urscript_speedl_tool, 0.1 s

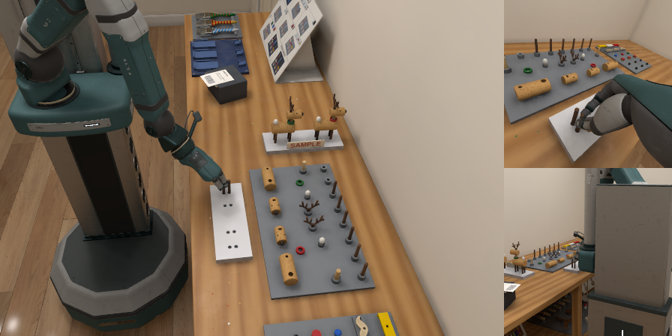R -65 823 769, 35 90 26, 60 0 -80, 0, tips 15 39 125, 16 58 125, 7 44 70. Base. Camera 1707, 1 71 71, 100 -2 0

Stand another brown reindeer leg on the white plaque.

speedl(in_tool([0.006, 0.000, -0.011, 0.00, 0.00, 0.00]), a=5)
rq_move(255)
set_thumb([0.000, -0.021, 0.000])
set_index([-0.001, 0.020, 0.000])
set_middle([0.000, 0.000, 0.000])
set_base([0.000, 0.000, 0.00])
